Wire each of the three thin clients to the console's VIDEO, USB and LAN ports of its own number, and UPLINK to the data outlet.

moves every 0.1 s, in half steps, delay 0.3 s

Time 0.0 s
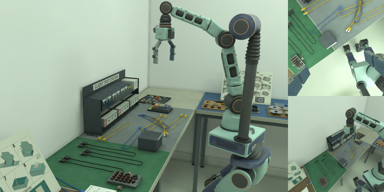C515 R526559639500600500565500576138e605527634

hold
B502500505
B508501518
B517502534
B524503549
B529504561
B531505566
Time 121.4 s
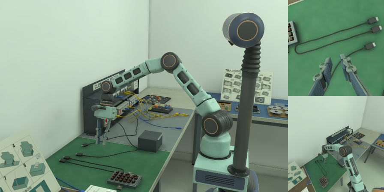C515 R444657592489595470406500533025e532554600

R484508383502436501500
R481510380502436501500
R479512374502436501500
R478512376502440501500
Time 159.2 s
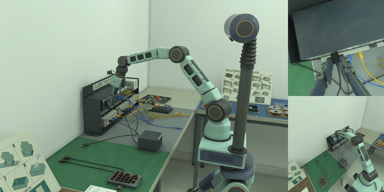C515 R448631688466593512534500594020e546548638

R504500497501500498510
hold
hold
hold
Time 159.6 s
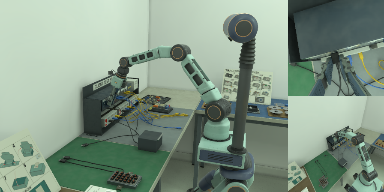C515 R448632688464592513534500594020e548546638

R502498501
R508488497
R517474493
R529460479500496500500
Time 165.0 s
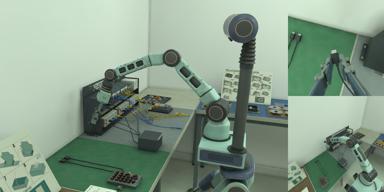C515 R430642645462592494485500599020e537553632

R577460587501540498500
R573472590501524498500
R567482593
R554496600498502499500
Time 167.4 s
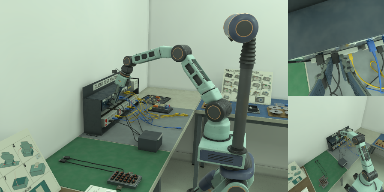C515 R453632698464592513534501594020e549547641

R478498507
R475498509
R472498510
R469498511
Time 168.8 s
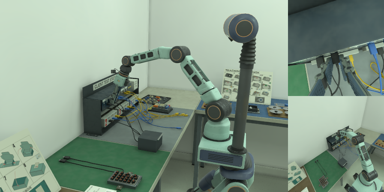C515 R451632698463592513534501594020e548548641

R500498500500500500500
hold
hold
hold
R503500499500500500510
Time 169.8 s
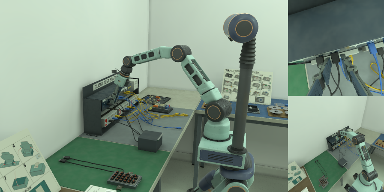C515 R452632698462592513534501594029e549548641

R518472482
R518468464
R507472443
R486484418
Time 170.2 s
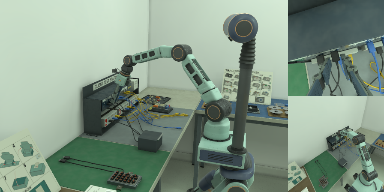C515 R453629698462592513534501594029e550547640

R467496398499500497500
R456508389
R450514388
R445518388
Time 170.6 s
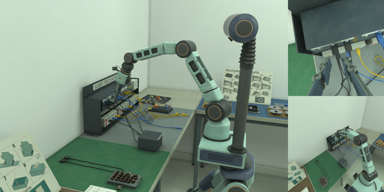C515 R452625680463592513534501594029e553540630

R443522389
R441526393
R439530392
R440532395500500500500
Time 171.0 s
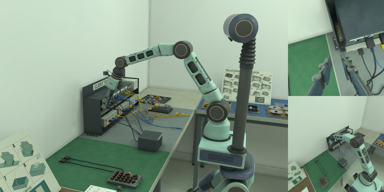C515 R442628659463592513534501594029e549540623

R438536394
R439538396
R439542396500498500500
R438546398
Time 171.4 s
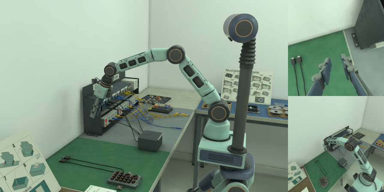C515 R428634635464592513534500594029e539545615

R438550403500500500500
R440558403
R445564411
R453572426
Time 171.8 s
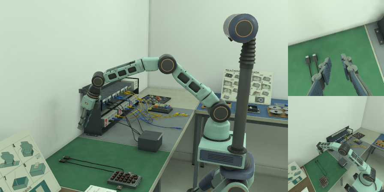C515 R415644613465593513534500594029e527556605

R463568445
R478554468
R491534486
R496514498
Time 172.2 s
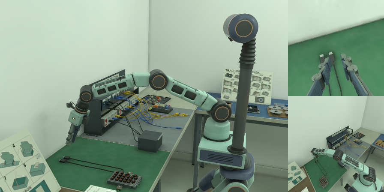C515 R404658595465593513534499594029e515574595

hold
hold
hold
R500510500
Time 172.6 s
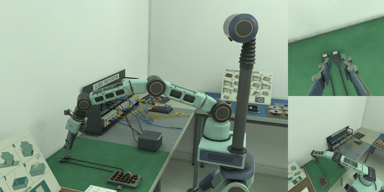C515 R402665592464593513534500594029e512581592

R503522499500498500500
R503534499500496500500
R500538500500496500500
R500534500
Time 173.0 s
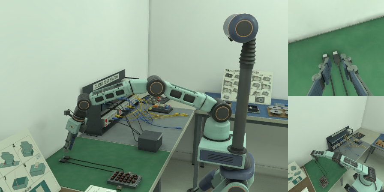C515 R402667592464593513533500594029e512582593

R502528501
R500520500
R500516500
R500510500
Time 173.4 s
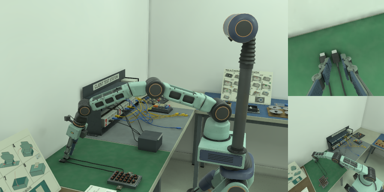C515 R402673592464593512532500595029e512584593

R500504500500500500471
hold
hold
hold
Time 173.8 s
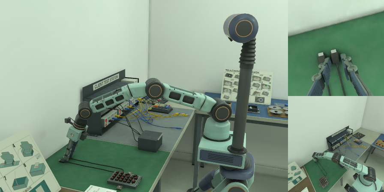C515 R402676592464592512532500595029e511585593

hold
hold
hold
hold
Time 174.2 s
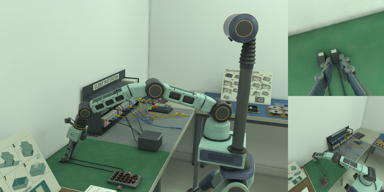C515 R402676592464592512532500595020e511585593

R501488503
R505466507
R514434521
R525412535
R538406558
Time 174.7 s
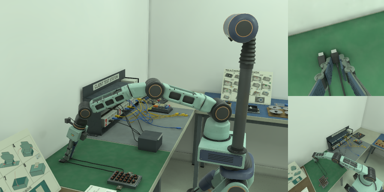C515 R402675592464593512532500595020e511584593

R549412575
R556424588
R560436594
R564446598
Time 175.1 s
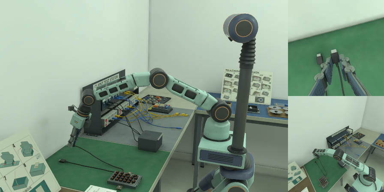C515 R407658600463592512532500595020e518570597

R565452601
R566458604500502500500
R564462607
R564468607
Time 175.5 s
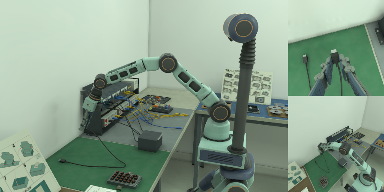C515 R420644620463592512532500595020e530553607

R561472608
R560476610500502500500
R558480609
R550486604
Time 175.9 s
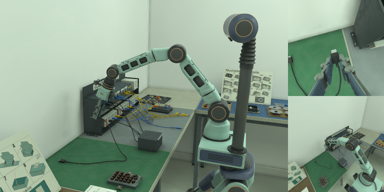C515 R434635643463592512532500595020e542543617

R537492594
R518500570
R502504544
R496506521
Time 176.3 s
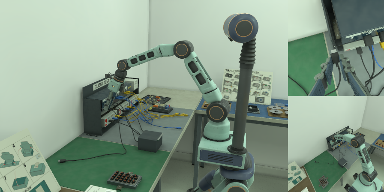C515 R447631666463592512533501594020e550540625

hold
hold
hold
hold
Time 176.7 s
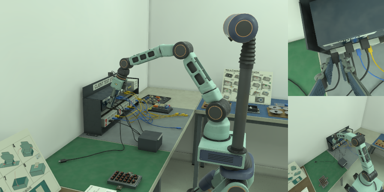C515 R449631677463592512533501594020e550542630

R496500503
R491500504500502500500
R489500503
R489500503
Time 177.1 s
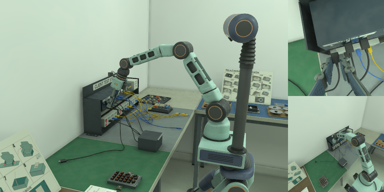C515 R449631677463592513533500594020e550542630

R489500503
R488498505
R487498504
R484498505
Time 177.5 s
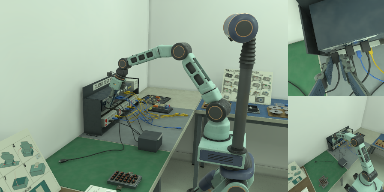C515 R446632678463592513534500594020e548543631

R481498506
R478498509
R475498509
R478498509
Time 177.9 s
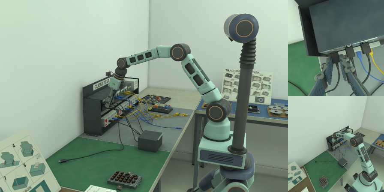C515 R446631678465593512534500594020e547545631

hold
R478498509
hold
hold
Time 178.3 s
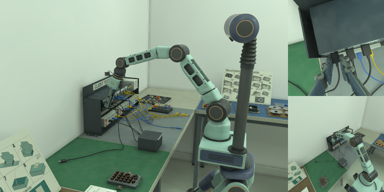C515 R445631679466593512534500594020e545546632

R492500503
R504500497
R505500498
R505500498
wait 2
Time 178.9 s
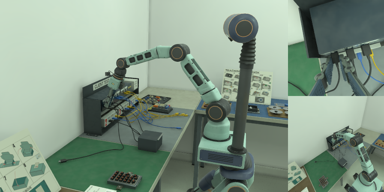C515 R445632679464592513534500594020e547545631

R500498500500500500500
hold
hold
hold
R503500499500500500510
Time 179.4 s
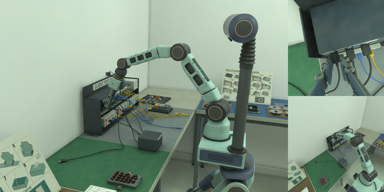C515 R445632679463592513534500594020e547544631

hold
hold
R500500500
R503496499
R512484495
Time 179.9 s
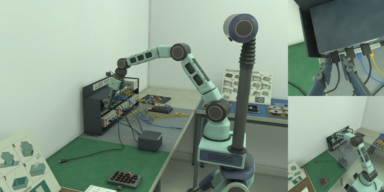C515 R445631678463592513534500594030e547544631

R519474485
R519472467500496500500
R507482447500492500500
R488498424500488500500
